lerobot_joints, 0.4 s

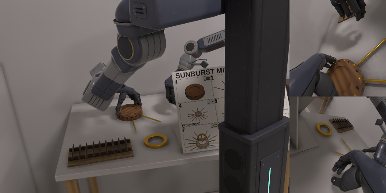R joints 55 71 -111 86 109 -51 -72, 428 -153 867, 0 1 -100, -1 100 1, 11, tips 15 34 125, 24 60 125, 7 60 126, -10 41 65, -21 40 59. L joints 9 51 -52 42 72 -64 -68, 575 12 834, 0 0 -100, -14 99 0, 96, tips 15 20 119, 21 -112 121, 4 -113 123, -13 -107 122, -28 -103 103. Torso joints 647. Base. Camera -626 634 1479, 79 -47 -40, -54 -84 -9
{"right_j1.pos": 55.2, "right_j2.pos": 70.7, "right_j3.pos": -110.5, "right_j4.pos": 85.9, "right_j5.pos": 108.9, "right_j6.pos": -51.0, "right_j7.pos": -72.5, "right_grip.pos": 11, "right_thumb_x.pos": 15.0, "right_thumb_y.pos": 33.8, "right_thumb_z.pos": 124.9, "right_index_x.pos": 24.0, "right_index_y.pos": 59.6, "right_index_z.pos": 125.4, "right_middle_x.pos": 6.7, "right_middle_y.pos": 59.7, "right_middle_z.pos": 125.6, "right_ring_x.pos": -10.3, "right_ring_y.pos": 41.1, "right_ring_z.pos": 65.0, "right_little_x.pos": -21.3, "right_little_y.pos": 39.6, "right_little_z.pos": 58.7, "left_j1.pos": 8.5, "left_j2.pos": 51.0, "left_j3.pos": -51.5, "left_j4.pos": 42.4, "left_j5.pos": 72.2, "left_j6.pos": -64.4, "left_j7.pos": -68.4, "left_grip.pos": 100, "left_thumb_x.pos": 15.3, "left_thumb_y.pos": 19.9, "left_thumb_z.pos": 119.3, "left_index_x.pos": 20.8, "left_index_y.pos": -112.3, "left_index_z.pos": 121.4, "left_middle_x.pos": 3.8, "left_middle_y.pos": -112.6, "left_middle_z.pos": 123.0, "left_ring_x.pos": -12.8, "left_ring_y.pos": -106.8, "left_ring_z.pos": 121.6, "left_little_x.pos": -27.9, "left_little_y.pos": -102.7, "left_little_z.pos": 103.1, "t1.pos": 647.3, "forward.pos": 0.0, "left.pos": 0.0, "turn_left.pos": 0.0}

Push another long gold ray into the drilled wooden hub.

{"right_j1.pos": 71.3, "right_j2.pos": 72.1, "right_j3.pos": -111.9, "right_j4.pos": 86.3, "right_j5.pos": 110.9, "right_j6.pos": -51.3, "right_j7.pos": -74.9, "right_grip.pos": 12, "right_thumb_x.pos": 15.1, "right_thumb_y.pos": 33.6, "right_thumb_z.pos": 124.9, "right_index_x.pos": 24.0, "right_index_y.pos": 59.6, "right_index_z.pos": 125.4, "right_middle_x.pos": 6.6, "right_middle_y.pos": 59.8, "right_middle_z.pos": 125.6, "right_ring_x.pos": -10.3, "right_ring_y.pos": 40.1, "right_ring_z.pos": 65.8, "right_little_x.pos": -21.4, "right_little_y.pos": 38.8, "right_little_z.pos": 59.3, "left_j1.pos": 13.6, "left_j2.pos": 45.0, "left_j3.pos": -54.7, "left_j4.pos": 55.6, "left_j5.pos": 58.1, "left_j6.pos": -56.2, "left_j7.pos": -40.1, "left_grip.pos": 100, "left_thumb_x.pos": 13.3, "left_thumb_y.pos": 27.0, "left_thumb_z.pos": 114.3, "left_index_x.pos": 20.7, "left_index_y.pos": -125.0, "left_index_z.pos": 113.1, "left_middle_x.pos": 3.8, "left_middle_y.pos": -121.7, "left_middle_z.pos": 116.0, "left_ring_x.pos": -12.9, "left_ring_y.pos": -118.1, "left_ring_z.pos": 113.9, "left_little_x.pos": -27.9, "left_little_y.pos": -114.8, "left_little_z.pos": 93.5, "t1.pos": 647.4, "forward.pos": -0.1, "left.pos": 0.1, "turn_left.pos": 0.0}
